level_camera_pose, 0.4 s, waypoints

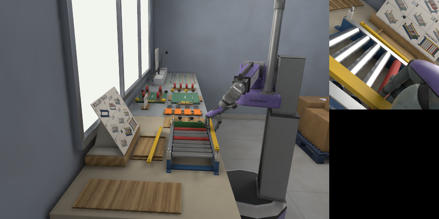R 271 506 1279, 1 100 -8, -100 1 2, 15, tips 15 34 121, 21 64 123, 4 64 122, -12 62 119, -28 63 108. Base. Camera 633, 0 29 96, 100 -1 0
R568627570501600492400501502015t500500500i500500500m500500500r500500500l500500500 B500500500

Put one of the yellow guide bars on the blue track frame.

R568627570501600492400501501000t500520491i500489497m500495498r500496498l500501500
